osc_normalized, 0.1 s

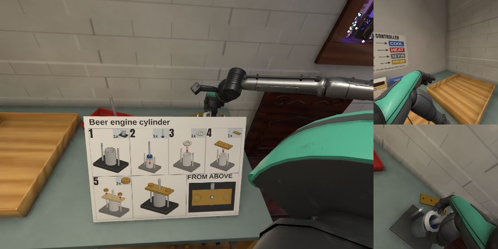R 441 -502 137, 0 -2 -100, 84 -55 1, 50, tips 16 14 125, 24 78 126, 6 79 125, -10 43 56, -22 42 51. L 485 249 204, 61 -41 -67, -78 -48 -41, 96, tips 15 12 123, 21 -106 124, 4 -106 125, -13 -107 122, -28 -104 102. Base. Head -41 37. Camera 107 -57 555, 54 -53 -66, -65 -75 6

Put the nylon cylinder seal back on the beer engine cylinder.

[0.000, 0.000, 0.000, 0.000, 0.000, 0.000, 0.28, 0.000, 0.000, 0.000, 0.000, 0.000, 0.000, 0.000, 0.000, 0.000, 0.000, 0.000, 0.000, 0.000, 0.000, 0.000, 0.000, 0.000, 0.000, 0.000, 0.000, 0.000, -1.00, 0.000, 0.000, 0.000, 0.000, 0.000, 0.000, 0.000, 0.000, 0.000, 0.000, 0.000, 0.000, 0.000, 0.000, 0.000, 0.000, 0.000, 0.000, 0.000, 0.000]
